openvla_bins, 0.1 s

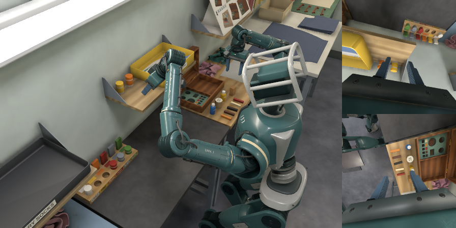R 322 -223 1622, 0 76 65, -85 -34 40, 58. L -89 -102 1263, -49 44 75, -53 54 -66, 45. Base. Camera 1958, 0 -76 -65

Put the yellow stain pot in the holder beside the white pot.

128 128 128 128 128 128 135 114 121 135 128 128 128 104 128 128 128
